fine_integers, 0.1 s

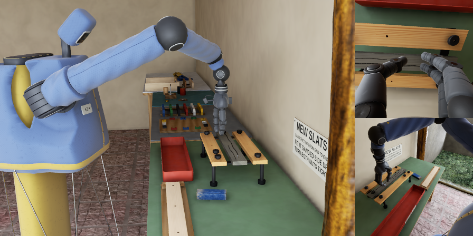R 713 184 169, -1 0 -100, -27 96 1, 32, tips 0 -28 177, 15 27 178, -15 27 178. Base. Camera 925 -1608 650, -22 95 -23, 97 22 -3
71312,18401,16877,4228,-31025,-96,3204,0,-2772,17678,1517,2673,17832,-1517,2691,17843,0,0,0

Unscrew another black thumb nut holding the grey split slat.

71263,21422,16895,-1691,-31318,-126,3207,0,-2768,17684,1517,2684,17840,-1517,2679,17849,4,1,-2
